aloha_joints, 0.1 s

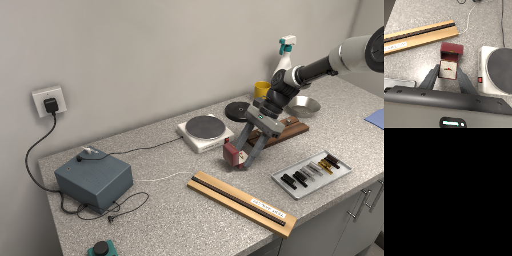R joints 32 52 22 84 14 55 -114, 573 -33 32, 1 50 -87, 100 -2 0, 55. Torso joints 257. Camera -14 499 713, 70 -41 -59, -50 -87 1
[0.554, 0.901, 0.393, 1.471, 0.241, 0.961, -1.984, 0.43, 0.257]

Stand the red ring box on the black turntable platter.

[0.554, 0.805, 0.392, 1.494, 0.290, 0.967, -1.868, 0.35, 0.257]
